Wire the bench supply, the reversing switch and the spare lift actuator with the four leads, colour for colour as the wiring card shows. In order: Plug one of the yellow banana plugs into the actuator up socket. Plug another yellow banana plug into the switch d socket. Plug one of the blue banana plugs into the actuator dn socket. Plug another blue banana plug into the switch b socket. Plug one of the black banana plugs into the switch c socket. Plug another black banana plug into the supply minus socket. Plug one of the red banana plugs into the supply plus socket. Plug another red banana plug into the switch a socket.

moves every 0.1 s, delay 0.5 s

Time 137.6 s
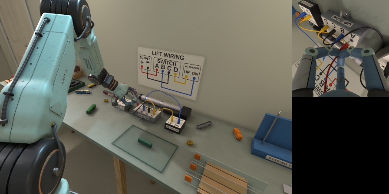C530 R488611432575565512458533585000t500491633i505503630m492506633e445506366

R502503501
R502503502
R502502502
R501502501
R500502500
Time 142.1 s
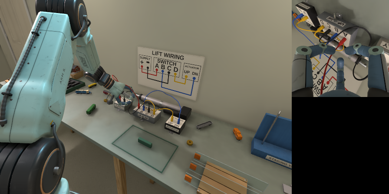C530 R478609431573567512457532585036t500473633i522513634m478513634e440504363

R475485465t500499499
R478488471t500499500
R483491480
R491496490
R498499497
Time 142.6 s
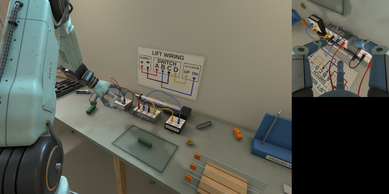C530 R463602415573567512457532584073t500456647i539523646m461522647e434493351

hold
hold
hold
hold
hold
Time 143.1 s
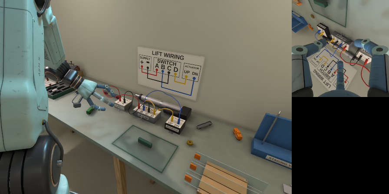C530 R455597403573567512457532585074t500455647i539523646m461522647e432488344

hold
hold
hold
hold
hold
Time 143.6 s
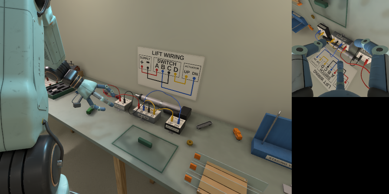C530 R455597403573567511457532585074t500455647i539523646m461522647e432488344

hold
hold
hold
hold
hold
